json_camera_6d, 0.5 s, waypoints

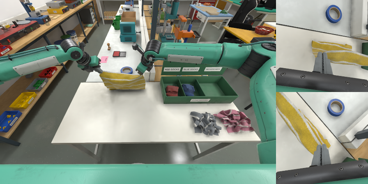R 12 -128 666, -27 27 93, 51 -78 37, 2. L -238 -130 662, 27 27 93, 96 -12 -24, 2. Base. Head 0 49. Camera 632, 0 -66 -75
{"right": {"position": [0.012, -0.128, 0.666], "rotation": [-0.819, -0.569, -0.071, 0.507, -0.777, 0.373], "gripper": 0.002}, "left": {"position": [-0.238, -0.130, 0.662], "rotation": [-0.043, -0.957, 0.286, 0.963, -0.116, -0.242], "gripper": 0.002}, "base": [0.000, 0.000, 0.000], "head": [-0.001, 0.849]}

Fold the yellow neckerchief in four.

{"right": {"position": [0.012, -0.071, 0.662], "rotation": [-0.823, -0.563, -0.072, 0.502, -0.781, 0.373], "gripper": 0.004}, "left": {"position": [-0.238, -0.073, 0.658], "rotation": [-0.040, -0.957, 0.288, 0.964, -0.114, -0.242], "gripper": 0.000}, "base": [0.000, 0.000, 0.000], "head": [-0.001, 0.848]}
